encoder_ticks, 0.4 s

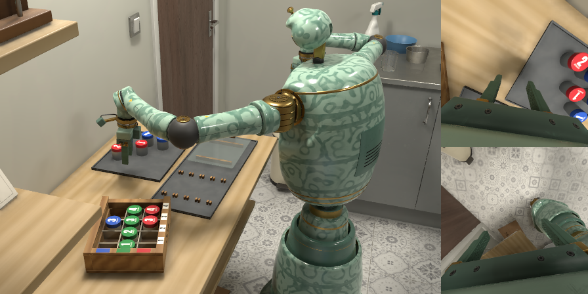R joints 123 86 -102 135 -122 119 -76, 341 -353 990, 0 0 -100, -100 8 0, 110. L joints 100 71 -88 84 121 -108 85, 515 500 947, 5 5 -100, 61 -80 -1, 53. Torso joints 270. Base. Camera -695 1463 1820, 56 -68 -48, -77 -64 1
3448,3029,889,3588,663,3400,1179,110,3184,2850,1047,2999,3425,817,3014,53,270,0,0,2048

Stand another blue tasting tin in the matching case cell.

3448,3030,889,3588,663,3399,1179,110,3190,2635,1030,2830,3395,834,3201,53,270,0,0,2048
